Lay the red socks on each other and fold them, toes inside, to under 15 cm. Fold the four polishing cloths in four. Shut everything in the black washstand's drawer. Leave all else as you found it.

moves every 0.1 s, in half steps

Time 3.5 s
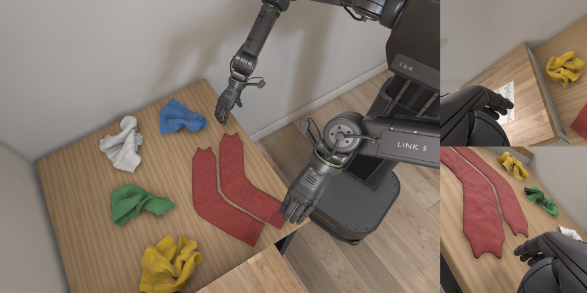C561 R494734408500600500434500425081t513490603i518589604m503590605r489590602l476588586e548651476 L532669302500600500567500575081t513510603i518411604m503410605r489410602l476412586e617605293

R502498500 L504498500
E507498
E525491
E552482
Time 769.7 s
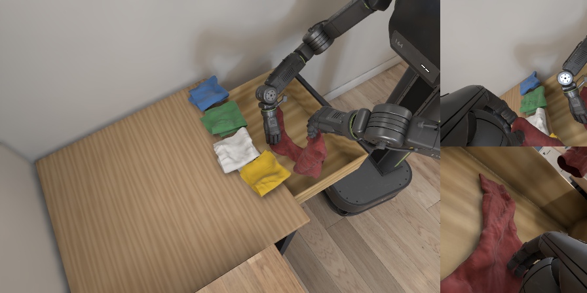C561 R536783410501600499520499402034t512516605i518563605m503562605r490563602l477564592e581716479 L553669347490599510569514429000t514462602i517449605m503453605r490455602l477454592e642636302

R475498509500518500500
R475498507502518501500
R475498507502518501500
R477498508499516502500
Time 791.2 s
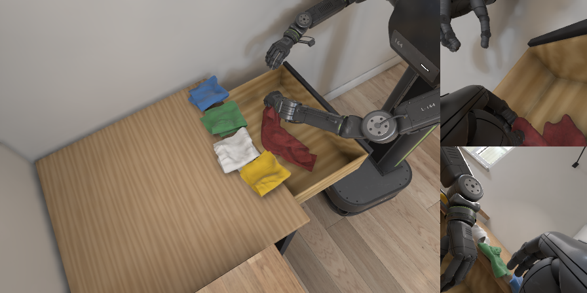C561 R538731462455576453455436438034t512516605i518562605m503562605r490563602l477564592e631701531 L537760435487597522525524406000t514461602i517449605m503453605r490456602l477454592e605700365

L504498502e484476496
Le477462493
Le472454495
Le473452497
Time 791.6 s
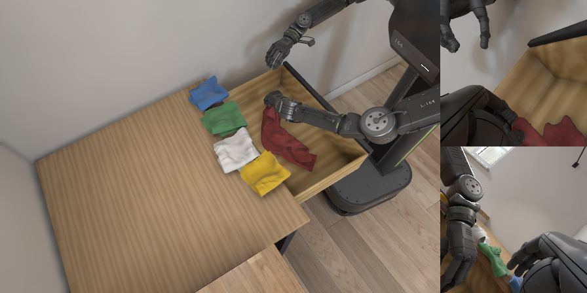C561 R538731461455576453455436438034t512516605i518562605m503562605r490563602l477564592e631701531 L537760435487597522525525406000t514461602i517449605m503453605r490456602l477454592e602695364

Le473452502
Le476456505
Le478458511
L502502501
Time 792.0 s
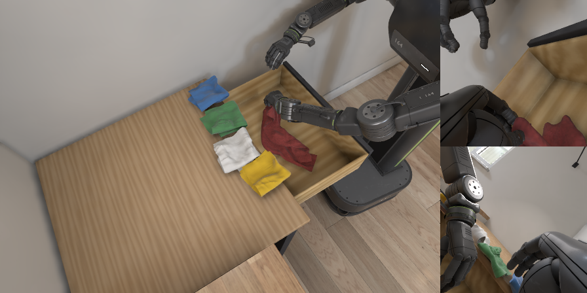C561 R538731462455576453455436438034t512516605i518562605m503562605r490563602l477564592e631701531 L537760435487597522525525406000t514461602i517449605m503453605r490456602l477454592e598688364

L506512511503498503500
L509522519505496504500
L515530528506494507500
L513532531506494507500
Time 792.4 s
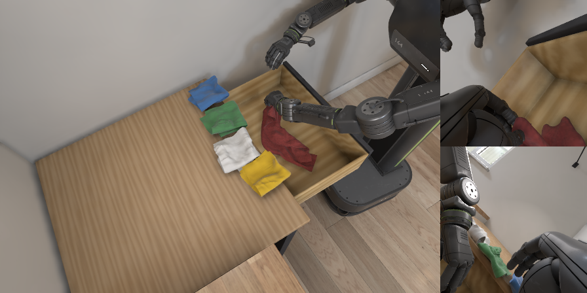C561 R538731461455576453455436438034t512516605i518562605m503562605r490563602l477564592e632701531 L538763438485596523526527407000t514461602i517449605m503453605r490456602l477454592e599689367

L514532534508494508500e525548528
L514532534508494508500e529552529
L516532530508494508500e532552528
L515530528506494507500e531548530
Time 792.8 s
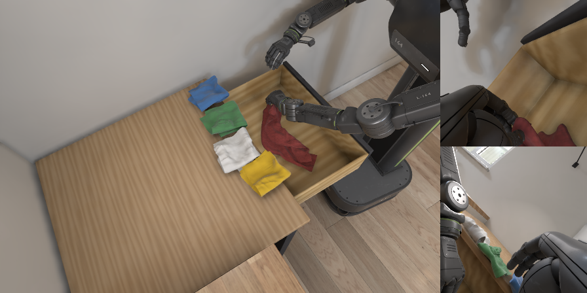C561 R538731462455576453455436438034t512516605i518562605m503562605r490563602l477564592e631701531 L539769443481594527528531409000t514461602i517449605m503453605r490456602l477454592e603697371

L515530528506494507500e530542532
L515528528506494507500e529536536
L516528528506494507500
L514524523507494505500
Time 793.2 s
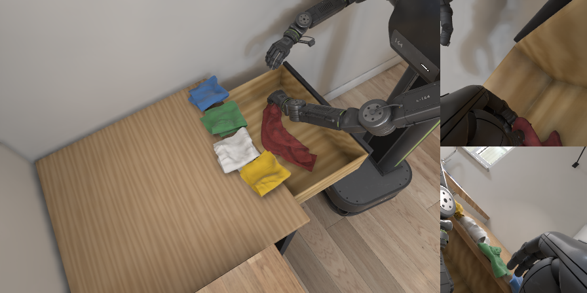C561 R538731462455576453455436438034t512516605i518562605m503562605r490563602l477564592e631701531 L541773448477593529530535411000t514461602i517449605m503453605r490456602l477454592e607703376

L511516515505496504500
hold
hold
hold
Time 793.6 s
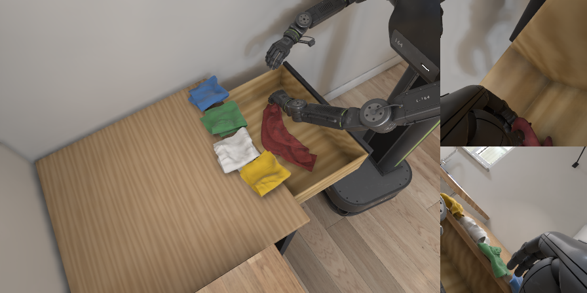C561 R538731462455576453455436438034t512516605i518562605m503562605r490563602l477564592e631701531 L542776450475592530531537412000t514461602i517449605m503453605r490456602l477454592e610705379

hold
L502498501
Lt501489495m500504498r500499500
Lt500499499i500504498m500497500r499493501l499493501
L503498499t499516503i500493500m500487501r500487500l500488501
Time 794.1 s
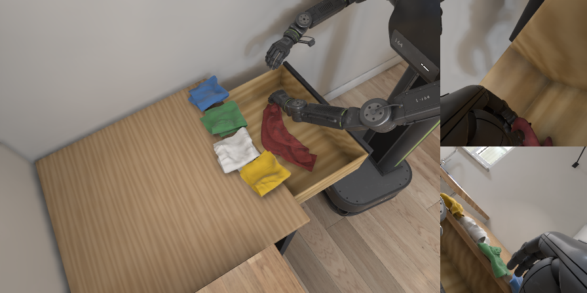C561 R538731462455576453455436438034t512516605i518562605m503562605r490563602l477564592e631701531 L542776450475592530531537412000t514461602i517449605m503452605r489455602l476453592e610705379

Lt498525503i500486500m500482501r500479500l500483500
Lt499526502i500485500m500486500
Lt499515500i500491500m500492499l501492499
Ll501494499
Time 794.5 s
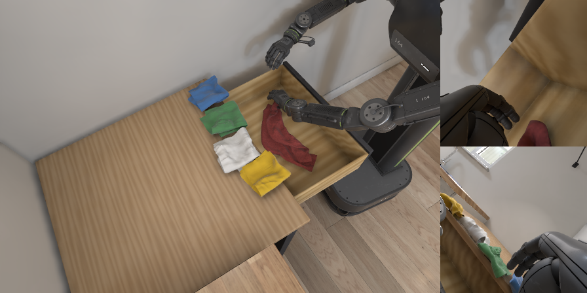C561 R538731462455576453455436438034t512516605i518562605m503562605r490563602l477564592e631701531 L542776450475592530531537412039t513486604i518435605m503436605r489435603l476437592e610705379

Lt500501500m500499500
hold
hold
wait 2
L498484490493500495500
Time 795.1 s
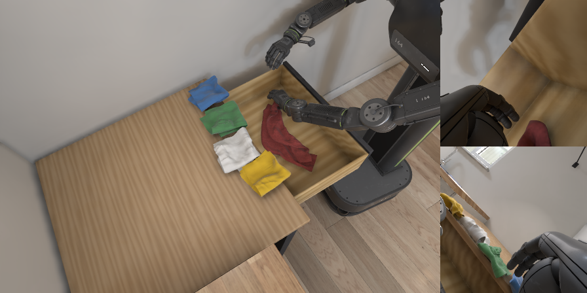C561 R538731462455576453455436438034t512516605i518562605m503562605r490563602l477564592e631701531 L542776450475592530531537412040t512487604i518434605m503434605r489434603l477433592e610705379

L494472482488500488500
L490462476483500484500e457448467
L490460472482498482500e458442472
L490458472480498481500e459442479
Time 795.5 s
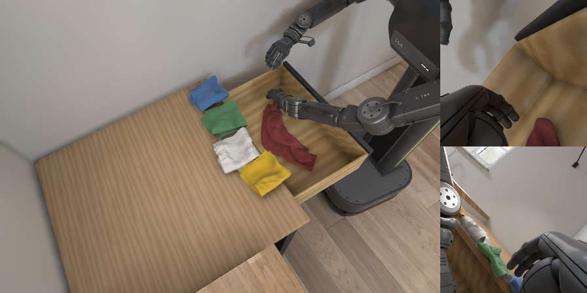C561 R538731461455576453455436438034t512516605i518562605m503562605r490563602l477564592e631701531 L541771447481595523533529410040t512487604i518434605m503434605r489434603l477433592e604699374

L491456470480498481500e462440482
L494456456478494480500e465434470
L497454440478488480500e466430458
L499452428479482478500e469426448
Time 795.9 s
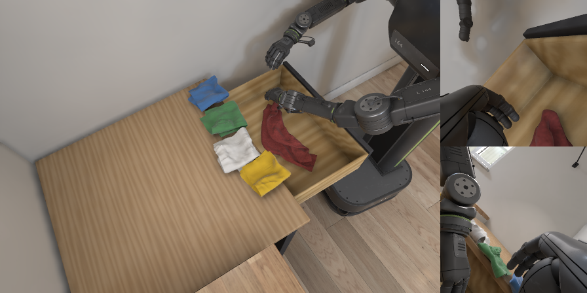C561 R538731462455576453455436438034t512516605i518562605m503562605r490563602l477564592e631701531 L540765441491599512538514409040t512487604i518434605m503434605r489434603l477433592e598689370

L502452423479478478500e477434445
L502450423479478476500e485446448
L502452427479480478500e491460455
L501464446484484482500e498474469
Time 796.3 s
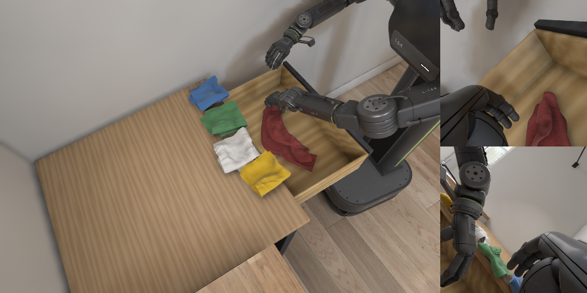C561 R538731461455576453455436438034t512516605i518562605m503562605r490563602l477564592e632701531 L540758430501600501547501412040t512487604i518434605m503434605r489434603l477433592e595679361

L502478468
L504490486495496496500
hold
hold
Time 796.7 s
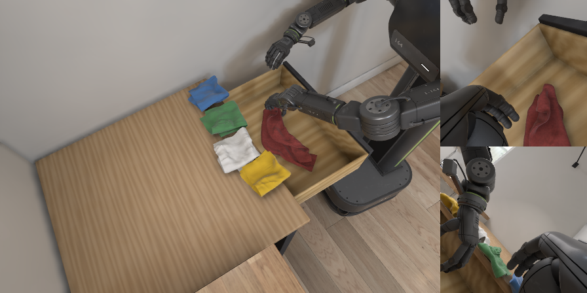C561 R538731462455576453455436438034t512516605i518562605m503562605r490563602l477564592e632701531 L540755425507600496552493415040t512487604i518434605m503434605r489434603l477433592e595677358

hold
L520494472500492500500t500499500i500501500r500501500e507494462
L540488445498482499500t500498500l500501500e512480429
L555484425498476499500t500499500m500501500e516464409
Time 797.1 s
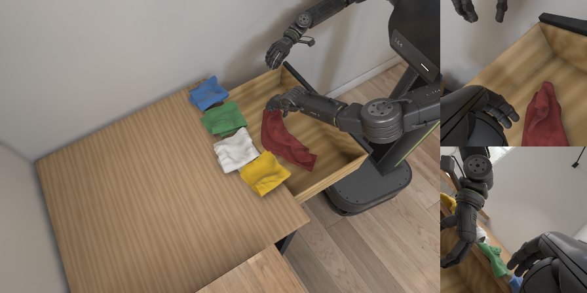C561 R538731462455576453455436438034t512516605i518562605m503562605r490563602l477564592e632701531 L542754421507600495555492417039t512487604i518435605m503434605r489434603l477433592e595676354

L563482416499474497500m501500500r500501500
L566482415499472497500t500499500i500501500m500501500
L566482413499472497500m501500500l500501500
L566484415499472497500t500495500i500503500m500501500
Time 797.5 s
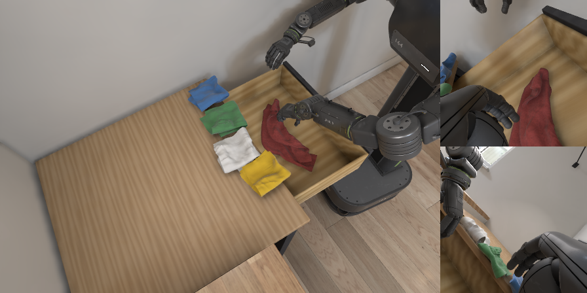C561 R538731461455576453455436438034t512516605i518562605m503562605r490563602l477564592e632701531 L551752408508600496567491426038t513486604i517436605m503435605r489435603l477434592e600670338

L566484413499472497500t500498500i500502500m500502500r500502500l500502500
L568492414498476499500t500496500i500502500m500501500
L572500415497480501500t501491498i500505499m500503499r500502500l500502500e567502417
L573506418498484504500t500499500i500501500m499500500e572504421
